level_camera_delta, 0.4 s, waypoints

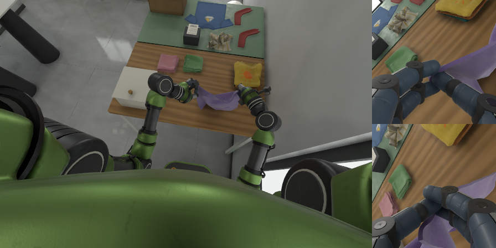R 265 603 402, 1 68 73, 55 61 -57, 0, tips 0 0 142, 12 -3 144, -12 5 147. L 47 606 434, 48 54 69, 47 50 -72, 0, tips 0 7 145, 12 -2 147, -12 2 146. Base. Camera 871, 0 93 36, 100 0 0

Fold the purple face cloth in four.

R473464514502511521500t500524482i500483489m500474485 L465462517504502504501t500470480i500525485m500523485 B500500500
